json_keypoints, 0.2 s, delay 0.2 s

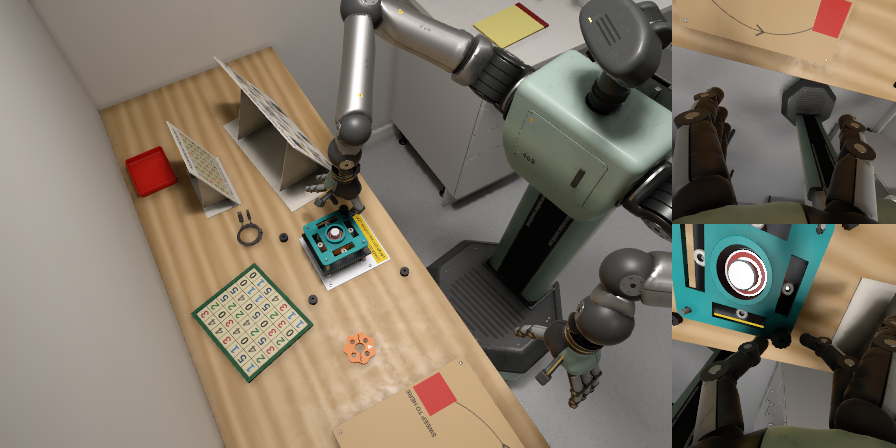R 473 -318 123, 1 -5 -100, 23 -97 5, 36, tips 0 -28 145, 23 103 129, 0 26 146, -23 103 129. L 439 282 276, 0 0 -100, 0 -100 0, 126, tips 0 76 145, 23 -74 147, 0 -74 147, -23 -74 147. Base. Camera 887 263 1222, -29 -43 -86, -80 60 -4
{"right": {"points": [471.5, -311.7, 243.0, 466.1, -290.9, 121.7, 479.3, -345.3, 124.7], "thumb": [0.0, -27.7, 144.7], "index": [23.0, 102.8, 129.1], "middle": [0.0, 26.1, 146.5], "ring": [-23.0, 102.6, 129.3]}, "left": {"points": [439.4, 282.3, 396.3, 439.3, 208.8, 276.5, 439.4, 354.9, 276.0], "thumb": [0.0, 75.7, 144.9], "index": [23.0, -74.1, 146.5], "middle": [0.0, -74.1, 146.5], "ring": [-23.0, -74.1, 146.5]}, "base": [0.0, 0.0, 0.000]}

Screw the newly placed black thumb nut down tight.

{"right": {"points": [470.0, -312.6, 241.1, 454.6, -297.3, 119.8, 494.0, -337.5, 122.8], "thumb": [0.0, -27.8, 144.6], "index": [23.0, 103.1, 128.8], "middle": [0.0, 26.7, 146.8], "ring": [-23.0, 103.2, 128.7]}, "left": {"points": [439.6, 282.2, 396.5, 439.6, 208.6, 276.8, 439.7, 354.7, 276.2]}}
